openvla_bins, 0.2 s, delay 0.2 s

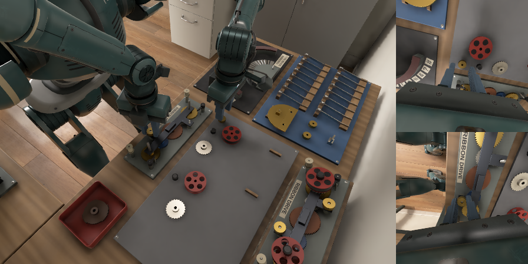R -123 -4 630, -2 58 81, 97 21 -12, 20. L 70 -58 664, -2 57 82, -57 67 -48, 32. Base. Camera 550, 2 -58 -81

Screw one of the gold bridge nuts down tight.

128 127 126 130 80 62 81 128 128 128 128 128 128 74 128 128 128
